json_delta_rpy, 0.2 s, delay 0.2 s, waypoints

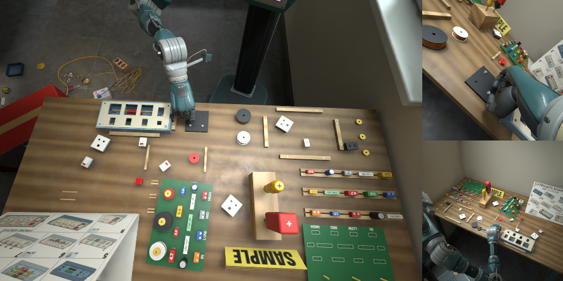R 504 -92 23, 7 5 -100, 81 58 8, 8, tips 17 30 106, 18 63 108, 6 43 74, -10 40 66, -22 39 60. Base. Camera 776 104 667, -30 -12 -95, -39 92 1

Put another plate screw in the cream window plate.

{"arm": {"position": {"x": 1.8, "y": 0.8, "z": -20.0}, "rotation": {"roll": 0.0, "pitch": 0.1, "yaw": 0.0}, "thumb": {"thumb_x": 0.0, "thumb_y": -0.1, "thumb_z": 0.7}, "index": {"index_x": -0.1, "index_y": -0.1, "index_z": -0.1}, "middle": {"middle_x": 0.0, "middle_y": 0.1, "middle_z": 0.2}, "ring": {"ring_x": 0.0, "ring_y": 0.0, "ring_z": 0.1}, "little": {"little_x": 0.2, "little_y": 0.0, "little_z": 0.1}}, "base": {"forward": 0.4, "left": -0.4, "turn_left": 0.1}}
